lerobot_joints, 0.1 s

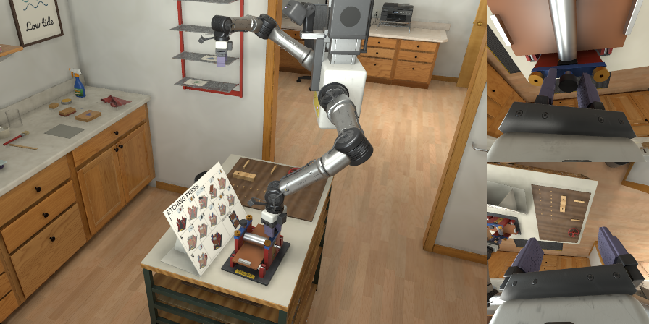R joints 122 21 -99 79 -61 98 -123, 544 -87 624, 0 0 -100, 0 -100 0, 94. L joints 52 95 -92 103 83 -50 -28, 287 596 169, 1 0 -100, -62 -78 0, 37. Torso joints 672. Base. Camera 345 1841 1195, 4 -86 -50, -100 -5 1
{"right_j1.pos": 121.8, "right_j2.pos": 21.2, "right_j3.pos": -99.3, "right_j4.pos": 79.0, "right_j5.pos": -61.4, "right_j6.pos": 98.2, "right_j7.pos": -122.6, "right_grip.pos": 100, "left_j1.pos": 52.0, "left_j2.pos": 95.5, "left_j3.pos": -92.1, "left_j4.pos": 103.4, "left_j5.pos": 83.4, "left_j6.pos": -49.9, "left_j7.pos": -28.2, "left_grip.pos": 40, "t1.pos": 672.0, "forward.pos": 0.0, "left.pos": 0.0, "turn_left.pos": 0.0}

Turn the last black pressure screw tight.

{"right_j1.pos": 121.8, "right_j2.pos": 21.2, "right_j3.pos": -99.3, "right_j4.pos": 79.0, "right_j5.pos": -61.4, "right_j6.pos": 98.3, "right_j7.pos": -122.6, "right_grip.pos": 100, "left_j1.pos": 51.2, "left_j2.pos": 95.5, "left_j3.pos": -91.4, "left_j4.pos": 103.5, "left_j5.pos": 83.0, "left_j6.pos": -49.8, "left_j7.pos": -2.9, "left_grip.pos": 40, "t1.pos": 672.0, "forward.pos": 0.1, "left.pos": 0.1, "turn_left.pos": 0.0}
